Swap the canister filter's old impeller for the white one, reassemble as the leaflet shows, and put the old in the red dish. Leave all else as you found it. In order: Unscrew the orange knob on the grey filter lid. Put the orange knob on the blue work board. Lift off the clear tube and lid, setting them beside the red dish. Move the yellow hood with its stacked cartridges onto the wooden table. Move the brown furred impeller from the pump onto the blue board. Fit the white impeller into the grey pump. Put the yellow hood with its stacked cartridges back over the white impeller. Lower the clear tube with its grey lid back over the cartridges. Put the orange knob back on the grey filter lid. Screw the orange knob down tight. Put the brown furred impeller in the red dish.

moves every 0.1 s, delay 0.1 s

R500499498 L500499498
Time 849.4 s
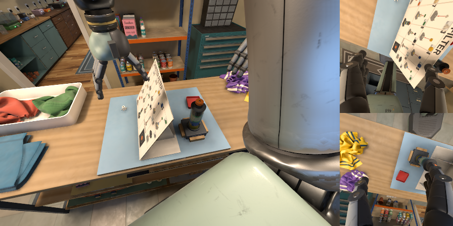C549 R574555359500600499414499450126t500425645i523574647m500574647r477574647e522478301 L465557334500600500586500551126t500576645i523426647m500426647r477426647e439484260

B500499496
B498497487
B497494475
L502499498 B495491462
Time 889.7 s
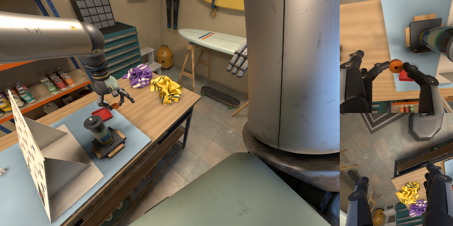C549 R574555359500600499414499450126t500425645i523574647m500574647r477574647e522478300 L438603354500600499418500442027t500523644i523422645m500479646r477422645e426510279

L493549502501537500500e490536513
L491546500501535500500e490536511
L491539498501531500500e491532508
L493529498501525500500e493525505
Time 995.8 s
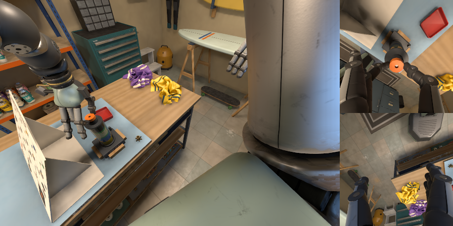C549 R574555359500600499414499450126t500425645i523574647m500574647r477574647e523478301 L428586324500600501518499598026t500523645i523415642m500479646r477421645e417484250

L500498500501557501500e500501501
L500499500500557501500e500501502
L500499500500557500500e500502502
L500499499500556500500e498502501
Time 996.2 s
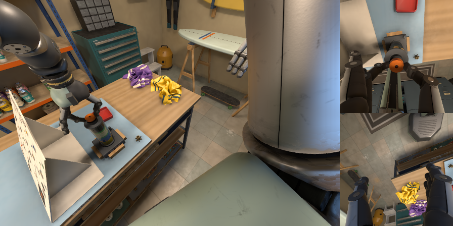C549 R574555359500600499414499450126t500425645i523574647m500574647r477574647e523478301 L427586325500600501586500552026t500523645i523415642m500479646r477421645e417484250

L500499499500557500500
L500499499500558501500
L501499499500556501500
L500499499500537500500
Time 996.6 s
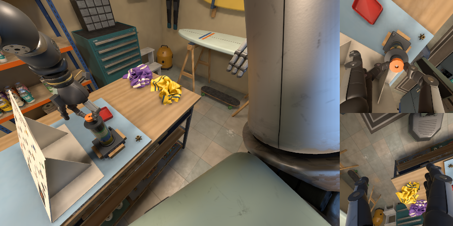C549 R574555359500600499414499450126t500425645i523574647m500574647r477574647e523478301 L427586325500600501595500470026t500523645i523414642m500480646r477421645e420483249

hold
L500499499501502500500
hold
L500499499500500500500
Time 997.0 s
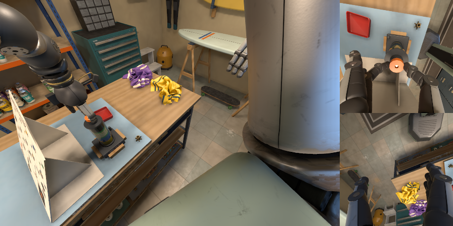C549 R574555359500600499414499450126t500425645i523574647m500574647r477574647e523478301 L427586325500600501580501440026t500523645i523414642m500480646r477421645e422481249

hold
Lt500487496m500520493r500501500
Lt500495499i500499499m500508498e494503502
Lt500501500i500499500m500499500r500499500
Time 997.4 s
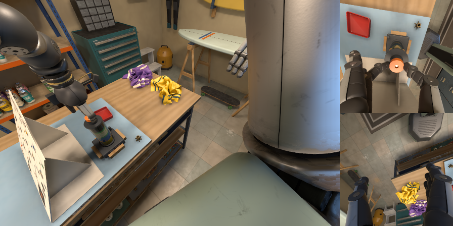C549 R574555359500600499414499450126t500425645i523574647m500574647r477574647e523478301 L427586325500600501580501440026t500523645i523414642m500479646r477422645e422481249

L500499499500496499500r500499500e492505503
L500499499500491500500i500498499e489507503
L500499499500473500500t500501500m500499500e477515506
L500500498500453499500t500502500i500499499m500497500r500499499e470521508
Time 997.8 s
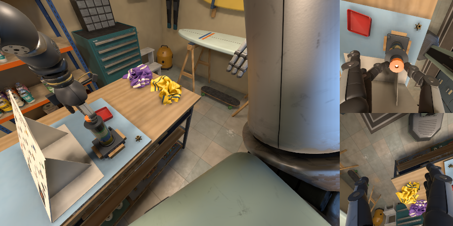C549 R574555359500600499414499450126t500425645i523574647m500574647r477574647e523478301 L427586325500600501584501446030t500525645i523414642m500478646r477421645e418483250

L499500498500442499500t500503500m500496500
L499500498500441500500
L501499497500440500500i500498499r500498499
L501499497500441499500i500492495r500489494
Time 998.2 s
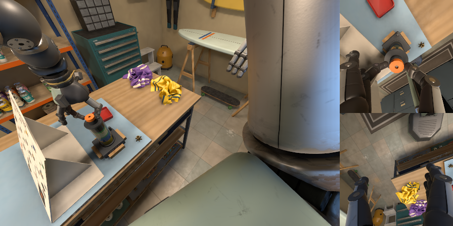C549 R574555359500600499414499450126t500425645i523574647m500574647r477574647e523478301 L427586325500600501598500521036t500528645i523414642m500474646r477420644e409491252

L501500498500441499500i500488492r500486492
L500500499500441500500i500489492r500487492
L500500499500441500500i500492493m500499500r500488492e496508505
L500500499500440499500i500496496r500491493
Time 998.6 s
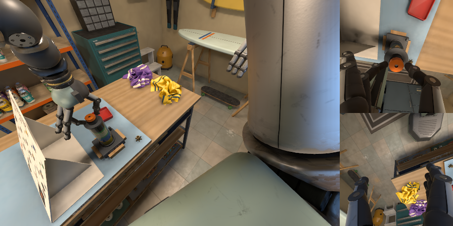C549 R574555359500600499414499450126t500425645i523574647m500574647r477574647e523478301 L428586324500600501545499589037t500528645i523404635m500474646r477408637e403496254

L501499498500440499500i500496496r500493494
L500499498500441499500e498505504
L500500498500441500500r500496496e502500502
L501499498500440500500r500496496e502500502
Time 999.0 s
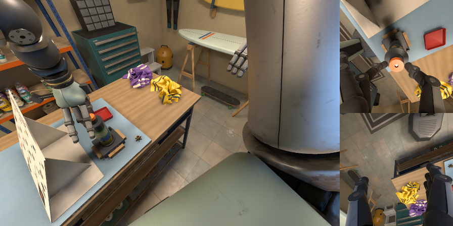C549 R574555359500600499414499450126t500425645i523574647m500574647r477574647e523478301 L428586324500600501459499591038t500528645i523399630m500473646r477401633e400499254

L501499499500440499500e501502503
L500499499500440499500e500502503
L500500499500440499500e502500502
L500500499500441499500r500496496e501501502
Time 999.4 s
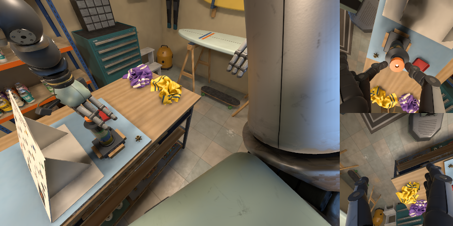C549 R574555359500600499414499450126t500425645i523574647m500574647r477574647e523478301 L428586324500600501403500525038t500528645i523398629m500473646r477402633e400499255

L500499498500441500500e502500501
L499499498500440500500e500501502
L500499499500441499500e501500501
L500499499500441499500r500496496e500502502
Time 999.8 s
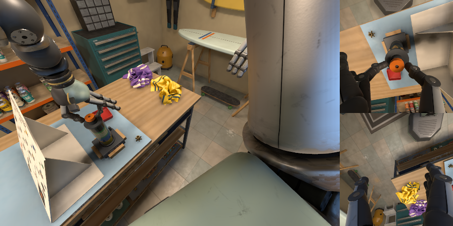C549 R574555359500600499414499450126t500425645i523574647m500574647r477574647e523478301 L428587324500600501420500440038t500528645i523398629m500473646r477402633e401499255

L500500499500440500500e501501501
L499500499500440500500e499502501
L500499498500441499500r500494494
L500499498501443499500e498503501
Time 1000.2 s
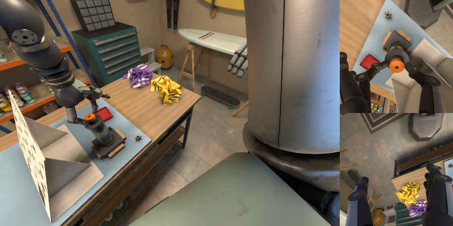C549 R574555359500600499414499450126t500425645i523574647m500574647r477574647e523478301 L428587324500600500496500400038t500528645i523398629m500473646r477402633e401499255

L499500498500463500500
L500499498500486500500r500496496
hold
hold
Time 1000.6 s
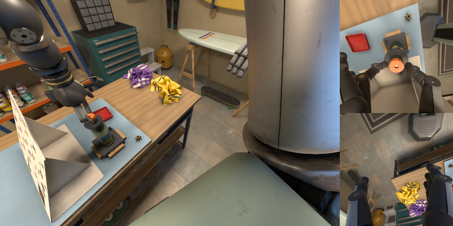C549 R574555359500600499414499450126t500425645i523574647m500574647r477574647e523478301 L428586324500600501549500413038t500528645i523398629m500473646r477401632e400500255

L499499499
hold
Lt500497500m500503500r500496496
Lt500495500m500505500
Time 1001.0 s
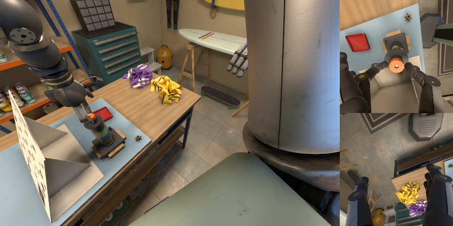C549 R574555359500600499414499450126t500425645i523574647m500574647r477574647e523478301 L427586324500600501549500413038t500528645i523398629m500473646r477402633e400500255

L500499499500502500500t500495500
L500499499500506500500t500495500m500504500e504496501
L500499499501517500500t500500499m500504500
L500499499501538501500t500494498i500501501m500508498r500497497
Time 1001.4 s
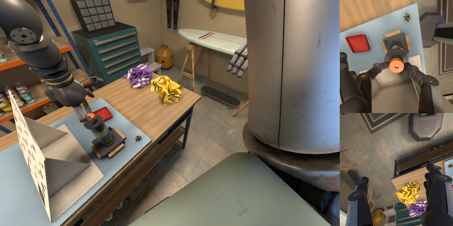C549 R574555359500600499414499450126t500425645i523574647m500574647r477574647e523478301 L427586325500600500547500412031t500525645i523398629m500477646r477402633e401499255

L500499499500554501500t500488496i500504503m500517494r500499500e510490498
L500499499500559501500t500482494i500506505m500523490r500503502
L500499499500560500500i500506505r500505504e511489497
L500499499500560500500t500481494i500506505m500523491r500506505
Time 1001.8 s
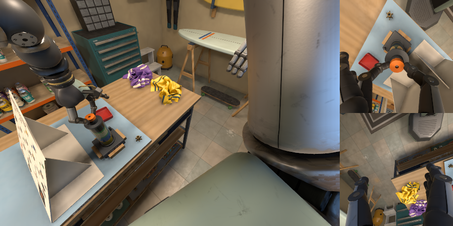C549 R574555359500600499414499450126t500425645i523574647m500574647r477574647e523478301 L428587325500600501489501401027t500524645i523400631m500480646r477402634e404496254

L500499499500559500500i500507505r500507505e513488497
L500499499501560501500t500482494i500507504r500505503
L500499499501560501500i500507504r500503502
L500499499500560501500i500507504m500524490r500504502e515489498
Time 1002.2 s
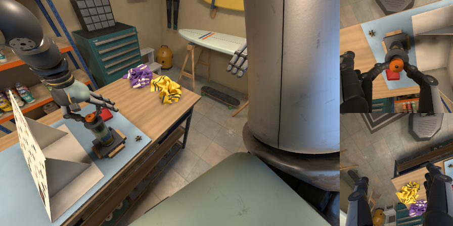C549 R574555359500600499414499450126t500425645i523574647m500574647r477574647e523478301 L428587324500600501410500456026t500523645i523409638m500480646r477411640e409490252

L500499500500560501500i500506503r500505503
L500499500500560500500i500505503
L500499499500558500500i500505503r500504502e516491498
L500499499500558501500e511494499
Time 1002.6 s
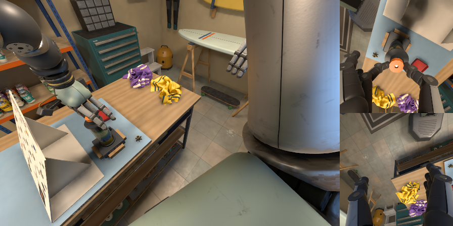C549 R574555359500600499414499450126t500425645i523574647m500574647r477574647e523478301 L428587325500600501405500532026t500523645i523416641m500480646r477414642e414486250

L500499499501557501500i500505503r500503501e503499501
L500499499500557500500r500503501e499501501
L500499499500557501500e500501501
L501498500501557501500r500503501e499502502
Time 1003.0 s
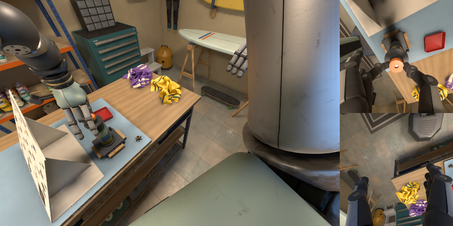C549 R574555359500600499414499450126t500425645i523574647m500574647r477574647e523478301 L427587324500600501473499596026t500523645i523421645m500480646r477419644e417484250

L500498499501556501500e500501501
L500499499500556500500e502500501
L500498499500557500500e501501502
L500498499500557501500e500501502
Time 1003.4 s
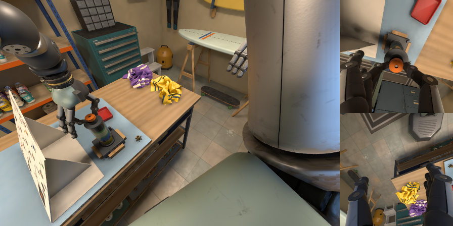C549 R574555359500600499414499450126t500425645i523574647m500574647r477574647e523478301 L427587324500600501554499584026t500522645i523422645m500479646r477422645e417484250

L500499499501557501500e500501502
L500499499500557500500e499501502
L500499499500556500500e497503503
L500499500500557500500
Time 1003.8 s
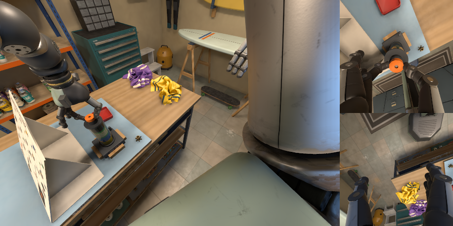C549 R574555359500600499414499450126t500425645i523574647m500574647r477574647e523478301 L427587325500600501599500514026t500523645i523422645m500479646r477422645e417484250

L500499499500558501500
L500499499500539501500
L500499499500516500500
hold
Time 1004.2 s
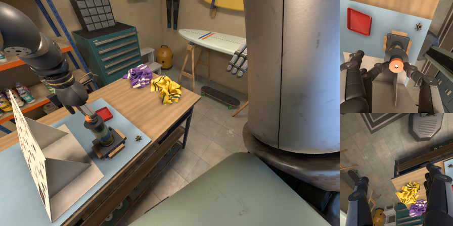C549 R574555359500600499414499450126t500425645i523574647m500574647r477574647e522478301 L427587325499600501582501443026t500523645i523422645m500479646r477422645e420483250

hold
hold
Lt500486495m500521492e495503502
L500499499501499500500t500494498m500509497
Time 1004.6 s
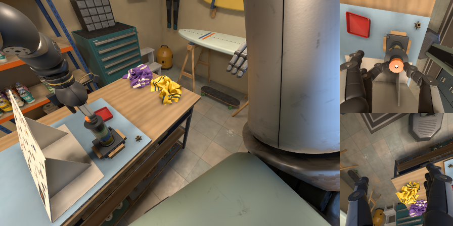C549 R574555359500600499414499450126t500425645i523574647m500574647r477574647e523478301 L428587325500600501580501440026t500523645i523422645m500480646r477422645e421483250

L499499499500496500500t500501500m500500501e493505502
L500499499500489500500m500499500e491507503
L500499499500470499500e480514505
L500499499500451499500t500500499m500499500e471522508
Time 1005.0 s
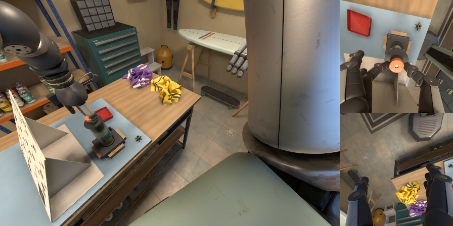C549 R574555359500600499414499450126t500425645i523574647m500574647r477574647e523478301 L427587325500600501584501446029t500525645i523422645m500478647r477422645e417484250

L499500498500442499500t500502500m500498500
L499500498500441500500t500504500m500496500
L500500497500442500500t500504500m500496499
L501499497500442499500t500503500i500494497m500498500r500494497
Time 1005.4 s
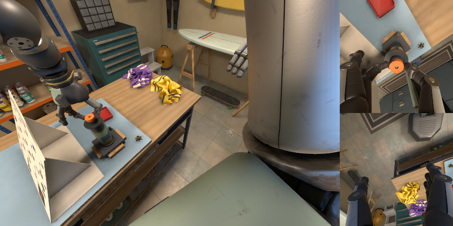C549 R574555359500600499414499450126t500425645i523574647m500574647r477574647e523478301 L427586325500600501599499512032t500526645i523422645m500476647r477422645e407492252

L501499498500441499500t500501500i500486492m500499500r500487493
L501500498500441499500i500484491r500486492e494510506
L500500499500441500500i500485490r500487492
L500500498499440500500i500488491r500489492
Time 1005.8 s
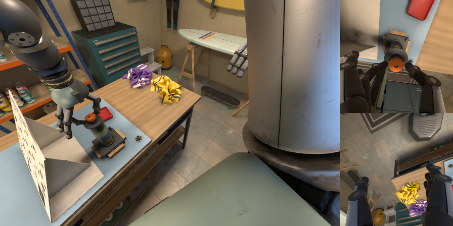C549 R574555359500600499414499450126t500425645i523574647m500574647r477574647e523478301 L427586324500600501555499584038t500529645i523414641m500473646r477414641e402497254

L501499498500440499500i500492493r500491494e497506505
L501500499500441499500i500495495r500493495e500501502
L500499499500441500500i500497498r500496496e503498501
L500500498500442500500e501501502
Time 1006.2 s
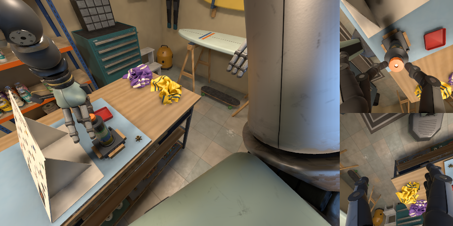C549 R574555359500600499414499450126t500425645i523574647m500574647r477574647e523478301 L428587324500600501459499591038t500529645i523400631m500473646r477399631e401499255

L500499498500442499500r500499499e500502502
L500500499500441499500e501501502
L500499499500441500500r500497498e501501502
L500499499500442500500r500497497e503499501
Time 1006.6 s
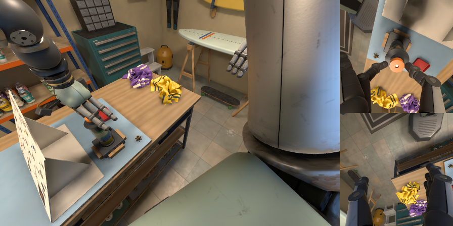C549 R574555359500600499414499450126t500425645i523574647m500574647r477574647e523478301 L428587324500600501407500537038t500529645i523398629m500473646r477401632e401499255

L500499499500441499500i500499499r500498498e500501501
L500499498500441499500e501500501
L499500498500441499500e499502502
L499500499500442500500e501500501
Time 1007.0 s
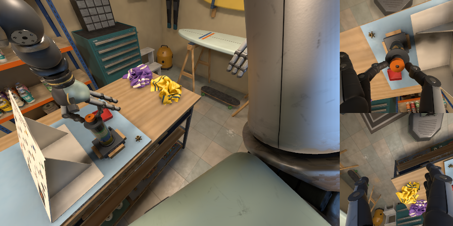C549 R574555359500600499414499450126t500425645i523574647m500574647r477574647e523478301 L428587324500600501419501442038t500529645i523398630m500473646r477397629e401499255

L499499499500441500500e500502502
L500499499500441500500e501500501
L500499498500441499500e499502501
L500499498500445500500
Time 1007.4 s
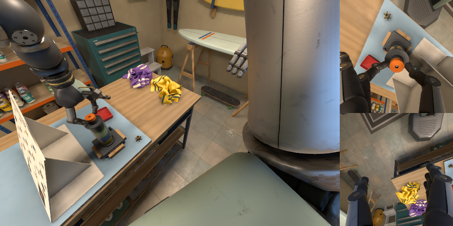C549 R574555359500600499414499450126t500425645i523574647m500574647r477574647e523478301 L427587325500600500493500400038t500529645i523399630m500473646r477397629e401499255

L499500498500466500500
L500500499
L500499499501498500500
hold
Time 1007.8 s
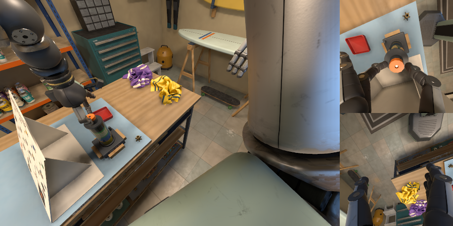C549 R574555359500600499414499450126t500425645i523574647m500574647r477574647e523478301 L427587324500600500544500410038t500529645i523399630m500473646r477397629e400501256

hold
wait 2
L500500499
hold
L500500498
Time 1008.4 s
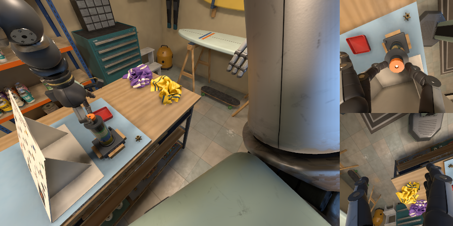C549 R574555359500600499414499450126t500425645i523574647m500574647r477574647e523478301 L427587325500600501544501410038t500529645i523399630m500473646r477397629e399501256

L500500498
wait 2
L500499499500501500500t500497500m500503500
Lt500493500m500507500
Lt500495500m500505500
L500499498500501500500t500495500m500505500
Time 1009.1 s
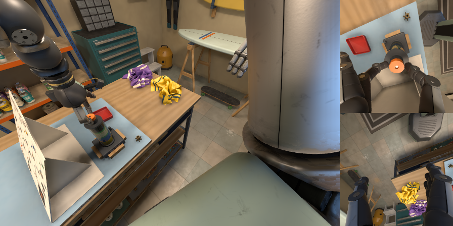C549 R574555359500600499414499450126t500425645i523574647m500574647r477574647e523478301 L427587325500600501544501410033t500527645i523399630m500476647r477397629e400501256

L500499498500504500500t500501500m500501500
L500499499500510500500t500489496i500501500m500517494r500503502
L500499499500527500500t500477491i500503503m500533484r500506505e505494499
L500499499500544500500t500469485i500506505m500543474r500506505
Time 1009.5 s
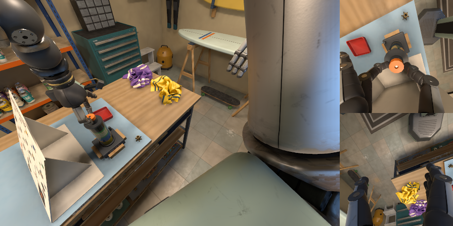C549 R574555359500600499414499450126t500425645i523574647m500574647r477574647e523478301 L427587324500600501537501407028t500524645i523399631m500479646r477398630e400501256

L500499498500552500500i500506505m500541475r500506505
L500499498501554501500t500469485i500506505m500542475r500506505e509489497
L500498499501554501500i500506504r500507505
L500498499500554500500r500507504
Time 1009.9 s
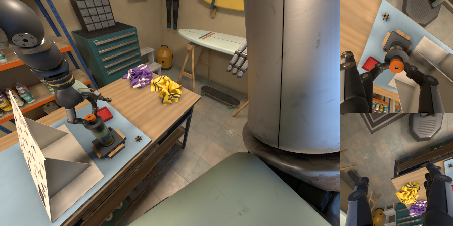C549 R574555359500600499414499450126t500425645i523574647m500574647r477574647e523478301 L428587324500600501476501403025t500523644i523405636m500481646r477404635e403497254

L500498499500553500500i500503502r500507504e512489497
L500498499500554501500i500505503r500507504
L500498499500554501500i500505503r500507504
L500498499500554501500r500507504e505496500
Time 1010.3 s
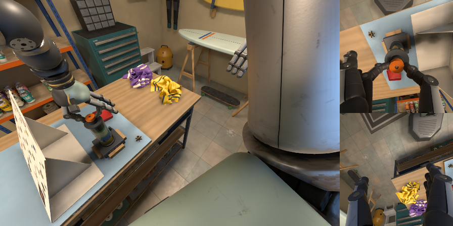C549 R574555359500600499414499450126t500425645i523574647m500574647r477574647e523478301 L428587324500600501409500459025t500523644i523411640m500481646r477413641e407492252

L500498499500554501500i500503502r500506503
L500498499500552500500e501500501
L500498499500542500500
L500498499501531500500i500500499r500502501
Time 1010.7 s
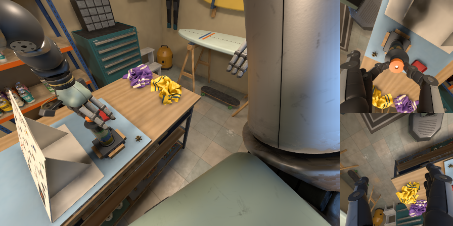C549 R574555359500600499414499450126t500425645i523574647m500574647r477574647e523478301 L428587324500600501404500527024t500523644i523415643m500480646r477420644e409490252

L500498499501525501500e499502501
L500498498500524501500i500500499
L500498499500525501500t500470486i500504502
L500498499501525500500i500506503e500501502
